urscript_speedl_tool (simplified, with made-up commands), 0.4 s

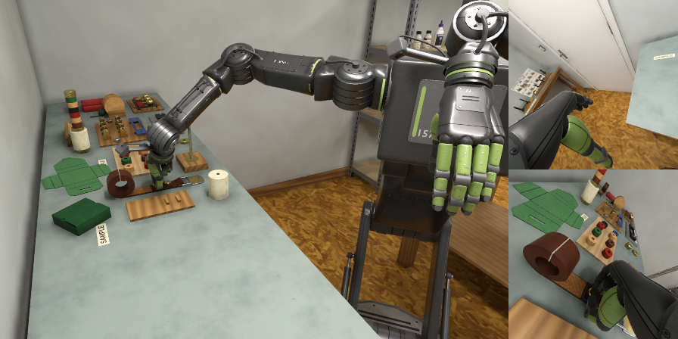R -283 533 937, 0 100 0, -42 0 91, 6, tips 17 31 106, 18 61 107, 7 43 71, -10 40 64, -21 39 58. L 269 251 458, 0 100 0, 32 0 95, 96, tips 15 12 123, 21 -106 124, 4 -106 125, -13 -107 122, -28 -104 102. Base. Camera 1400, 0 45 89, 100 -1 0

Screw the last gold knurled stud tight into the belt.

right: speedl(in_tool([0.000, -0.005, 0.001, 0.00, -0.01, 1.81]), a=5)
right: rq_move(245)
right: set_thumb([0.000, 0.000, 0.000])
right: set_index([0.000, 0.000, 0.000])
right: set_middle([0.000, 0.000, 0.000])
right: set_ring([0.000, 0.000, 0.000])
right: set_little([0.000, 0.000, 0.000])
left: speedl(in_tool([0.001, -0.001, 0.000, 0.00, 0.00, 0.00]), a=5)
left: rq_move(0)
left: set_thumb([0.000, 0.000, 0.000])
left: set_index([0.000, 0.000, 0.000])
left: set_middle([0.000, 0.000, 0.000])
left: set_ring([0.000, 0.000, 0.000])
left: set_little([0.000, 0.000, 0.000])
set_base([0.000, 0.000, 0.000])
